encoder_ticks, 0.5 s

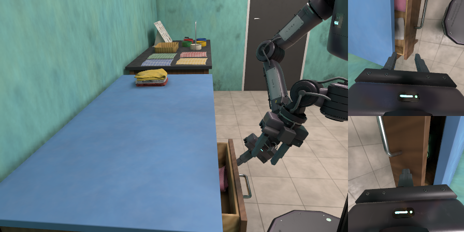R joints 44 18 -126 81 31 -65 7, 402 -37 687, 72 0 -69, 69 0 72, 0. L joints -30 13 -1 132 -28 -75 -51, 365 200 870, 40 -1 -92, -92 1 -40, 50. Torso joints 784. Base. Camera 534 850 1285, 12 -91 -41, -99 -11 -4
2543,2249,614,2970,2401,1310,2122,0,1705,2197,2032,3549,1725,1192,1463,50,784,0,0,2048

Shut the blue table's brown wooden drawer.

2553,2231,631,2908,2373,1342,2145,0,1705,2196,2032,3549,1724,1191,1462,50,784,0,0,2048
